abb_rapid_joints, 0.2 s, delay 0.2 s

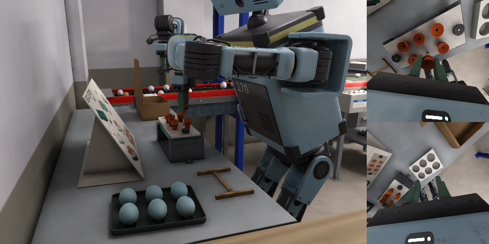R joints 136 77 -88 126 -69 108 -95, 343 -359 272, 0 0 -100, -54 -84 0, 39. L joints 115 5 -86 107 95 -93 64, 346 -56 164, 0 0 -100, -61 -79 0, 28. Torso joints 453. Base. Camera 643 988 404, -26 -93 -27, -96 28 -2
T_ROB_R: MoveAbsJ [136.3,76.9,-88.1,125.6,-69.4,107.7,-95.2], vmax, fine, tool0;
T_ROB_R: g_MoveTo 38.6;
T_ROB_L: MoveAbsJ [114.9,5.0,-86.4,106.9,94.9,-92.5,64.3], vmax, fine, tool0;
T_ROB_L: g_MoveTo 28.3;
Set_torso [453.0];
Set_base [0.0,0.0,0.0];

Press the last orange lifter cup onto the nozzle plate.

T_ROB_R: MoveAbsJ [136.3,76.9,-88.1,125.6,-69.4,107.8,-95.2], vmax, fine, tool0;
T_ROB_L: MoveAbsJ [115.1,5.1,-87.8,107.1,94.6,-91.0,64.3], vmax, fine, tool0;
T_ROB_L: g_MoveTo 0.4;
Set_base [-0.1,-0.1,0.0];
